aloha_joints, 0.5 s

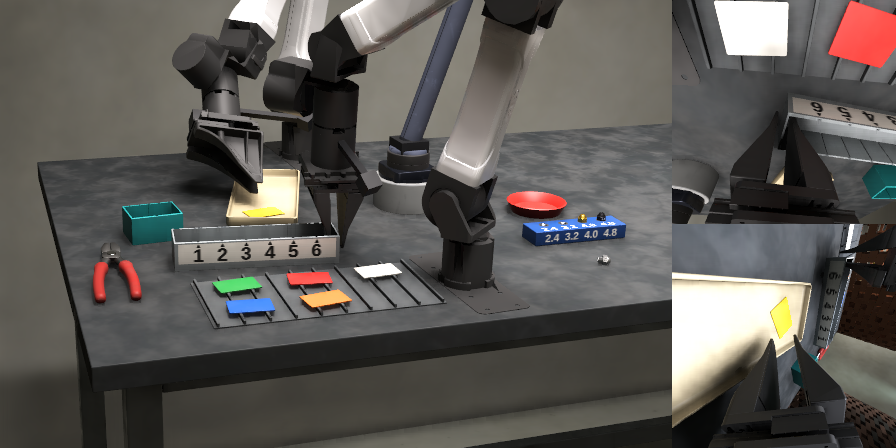R joints 31 -14 157 -6 55 46, 218 -58 39, 18 78 -60, -8 62 78, 23. L joints 52 -15 139 52 86 -48, 185 172 26, -1 -10 -99, 98 -18 1, 14. Camera 698 1415 513, -36 -87 -33, -93 37 3
[0.910, -0.264, 2.425, 0.905, 1.496, -0.838, 0.19, 0.549, -0.252, 2.742, -0.100, 0.958, 0.805, 0.31]

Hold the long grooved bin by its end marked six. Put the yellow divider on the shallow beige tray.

[0.910, -0.264, 2.425, 0.905, 1.496, -0.838, 0.40, 0.477, -0.422, 2.600, 0.239, 0.904, 0.746, 1.00]
